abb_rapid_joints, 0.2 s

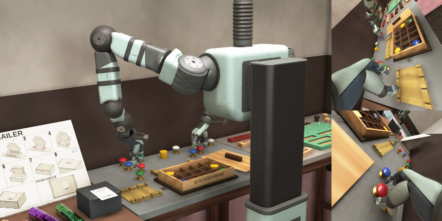R joints 73 21 30 28 -19 -60 -100, 564 -229 810, -1 -1 -100, -1 100 -1, 28, tips 12 11 105, 13 68 105, 5 37 62, -8 34 55. L joints 124 33 -26 132 -43 9 -102, 323 262 911, 0 1 -100, -61 79 1, 23, tips 12 -15 104, 12 -64 105, 5 -36 62, -8 -34 55. Torso joints 823. Base. Camera -992 1035 1451, 80 -55 -22, -57 -82 -3
T_ROB_R: MoveAbsJ [73.2,20.5,30.3,28.3,-19.0,-60.3,-99.9], vmax, fine, tool0;
T_ROB_R: g_MoveTo 28.4;
T_ROB_R: Set_thumb [12.4,11.0,104.7];
T_ROB_R: Set_index [12.9,67.5,105.4];
T_ROB_R: Set_middle [5.3,36.6,62.2];
T_ROB_R: Set_ring [-8.2,33.8,55.1];
T_ROB_L: MoveAbsJ [123.6,33.0,-26.3,131.6,-42.7,8.6,-102.1], vmax, fine, tool0;
T_ROB_L: g_MoveTo 23.0;
T_ROB_L: Set_thumb [12.5,-14.7,104.2];
T_ROB_L: Set_index [12.2,-64.1,105.3];
T_ROB_L: Set_middle [5.3,-36.4,62.1];
T_ROB_L: Set_ring [-8.0,-33.8,55.2];
Set_torso [823.4];
Set_base [0.0,0.0,0.0];

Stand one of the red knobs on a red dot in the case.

T_ROB_R: MoveAbsJ [73.1,20.4,30.4,28.1,-19.0,-60.3,-100.0], vmax, fine, tool0;
T_ROB_R: g_MoveTo 28.8;
T_ROB_R: Set_thumb [12.5,11.1,104.7];
T_ROB_R: Set_index [13.0,67.7,105.4];
T_ROB_R: Set_middle [5.3,36.7,61.9];
T_ROB_R: Set_ring [-8.2,33.6,54.8];
T_ROB_L: g_MoveTo 22.7;
T_ROB_L: Set_thumb [12.5,-14.3,104.2];
T_ROB_L: Set_index [12.2,-63.9,105.3];
T_ROB_L: Set_middle [5.3,-36.6,61.9];
T_ROB_L: Set_ring [-8.0,-33.8,55.3];
Set_base [-0.1,0.1,0.0];
